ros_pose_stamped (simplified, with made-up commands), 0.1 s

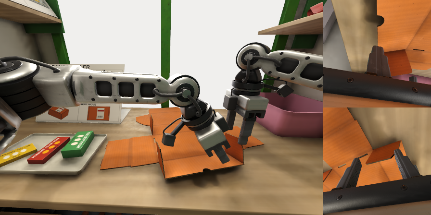R 480 -175 86, -1 0 -100, -100 -8 1, 65. L 403 -118 59, 6 -55 -83, 100 10 0, 0. Base. Head 6 21. Camera 132 10 291, 93 10 -36, 10 -99 0
right_pose: {position: {x: 0.4799, y: -0.1748, z: 0.0858}, orientation: {x: 0.735, y: -0.678, z: -0.002, w: 0.002}}
right_gripper: {position: 0.0655}
left_pose: {position: {x: 0.4031, y: -0.1182, z: 0.0587}, orientation: {x: 0.644, y: 0.708, z: -0.194, w: 0.216}}
left_gripper: {position: 0.0000}
base: {forward: 0.0000, left: 0.0000, turn_left: 0.000}
head: {pan: 0.104, tilt: 0.366}

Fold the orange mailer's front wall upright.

right_pose: {position: {x: 0.4967, y: -0.1730, z: 0.0988}, orientation: {x: 0.735, y: -0.678, z: 0.001, w: -0.001}}
right_gripper: {position: 0.0825}
left_pose: {position: {x: 0.4030, y: -0.1185, z: 0.0589}, orientation: {x: 0.644, y: 0.708, z: -0.194, w: 0.216}}
base: {forward: -0.0002, left: 0.0000, turn_left: 0.000}
